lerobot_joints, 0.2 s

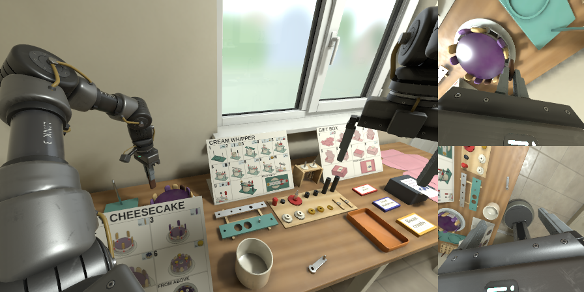R joints 151 -13 -144 73 -28 74 -170, 527 1 1168, 0 0 -100, 0 -100 0, 110. L joints -20 125 -15 97 -48 28 -70, 378 645 907, -1 0 -100, -1 100 0, 11. Torso joints 634. Base. Camera 120 59 1358, 67 57 -47, 64 -77 0
{"right_j1.pos": 150.5, "right_j2.pos": -13.1, "right_j3.pos": -143.8, "right_j4.pos": 73.0, "right_j5.pos": -28.5, "right_j6.pos": 73.9, "right_j7.pos": -170.0, "right_grip.pos": 100, "left_j1.pos": -20.3, "left_j2.pos": 125.1, "left_j3.pos": -14.7, "left_j4.pos": 97.1, "left_j5.pos": -48.2, "left_j6.pos": 28.2, "left_j7.pos": -69.7, "left_grip.pos": 10, "t1.pos": 634.3, "forward.pos": 0.0, "left.pos": 0.0, "turn_left.pos": 0.0}

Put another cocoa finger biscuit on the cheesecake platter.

{"right_j1.pos": 150.6, "right_j2.pos": -13.1, "right_j3.pos": -143.7, "right_j4.pos": 73.1, "right_j5.pos": -28.5, "right_j6.pos": 73.9, "right_j7.pos": -169.9, "right_grip.pos": 100, "left_j1.pos": -25.8, "left_j2.pos": 125.2, "left_j3.pos": -9.9, "left_j4.pos": 95.1, "left_j5.pos": -47.2, "left_j6.pos": 28.2, "left_j7.pos": -66.0, "left_grip.pos": 9, "t1.pos": 634.4, "forward.pos": 0.0, "left.pos": -0.2, "turn_left.pos": 0.0}
